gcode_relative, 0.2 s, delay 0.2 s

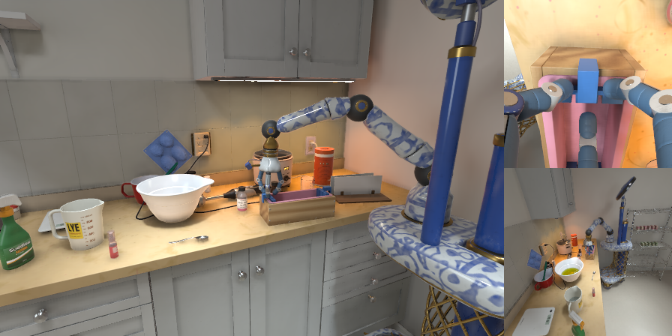R 399 468 120, 1 3 -100, 82 -57 -1, 32, tips 0 -24 147, 21 12 146, -21 12 147. Base. Camera -538 938 497, 89 -38 -25, -39 -92 -1

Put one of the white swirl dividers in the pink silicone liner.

G91 G1 X8.0 Y-12.5 Z25.6 A1.0 B-2.3 C1.8 S13.1
M100 (thumb) 0.0 6.7 -3.0
M100 (index) -7.3 -4.4 -3.4
M100 (middle) 8.2 -4.4 -3.9
